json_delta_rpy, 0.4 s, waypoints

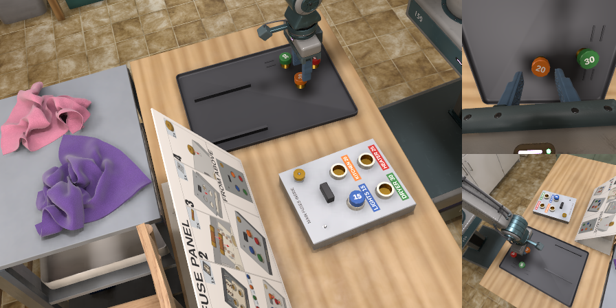R 543 4 70, 0 1 -100, -3 -100 -1, 47. Camera 906 787 999, -10 -55 -83, -93 34 -11

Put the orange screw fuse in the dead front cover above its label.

{"arm": {"position": {"x": 2.4, "y": -2.6, "z": -33.4}, "rotation": {"roll": -0.4, "pitch": -0.3, "yaw": 1.3}}}
